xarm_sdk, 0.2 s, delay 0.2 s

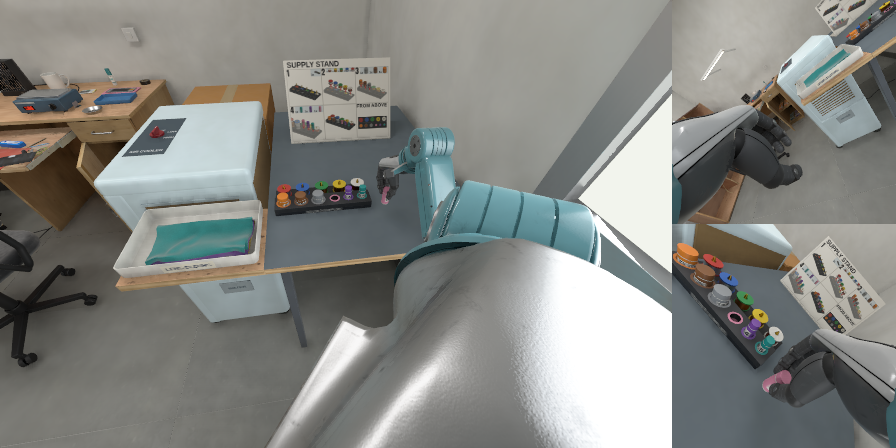R 276 -621 76, 0 0 -100, 76 -65 0, 13, tips 14 32 124, 22 60 126, 4 60 125. L 418 218 147, 20 -14 -97, -80 55 -25, 32, tips 15 -23 124, 21 -70 125, 4 -70 125. Base. Head -59 46. Camera 110 -69 524, 36 -60 -72, -86 -51 0
right.set_servo_cartesian([276.4, -620.5, 76.4, -179.9, 0.0, 49.2])
right.set_gripper_position(113)
right.move_thumb(14.4, 31.9, 123.8)
right.move_index(21.9, 59.7, 125.7)
right.move_middle(4.0, 59.7, 125.0)
left.set_servo_cartesian([417.7, 218.1, 147.4, -165.7, 0.0, -124.5])
left.set_gripper_position(280)
left.move_thumb(15.5, -23.3, 123.8)
left.move_index(21.2, -69.9, 125.1)
left.move_middle(4.1, -69.9, 125.1)
base.move(0.0, 0.0, 0.0)
head.move(-59.0, 45.9)

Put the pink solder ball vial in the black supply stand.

right.set_servo_cartesian([319.2, -583.0, 77.9, -180.1, -0.3, 50.0])
right.set_gripper_position(0)
right.move_thumb(15.6, 40.6, 121.2)
right.move_index(21.2, 53.1, 123.5)
right.move_middle(4.1, 57.7, 124.2)
left.set_servo_cartesian([417.4, 218.1, 147.5, -165.7, 0.0, -124.5])
left.set_gripper_position(279)
left.move_thumb(15.2, -22.5, 124.2)
left.move_index(20.7, -70.6, 125.0)
left.move_middle(4.1, -70.1, 124.8)
base.move(0.1, -0.3, 0.0)
head.move(-58.9, 45.9)
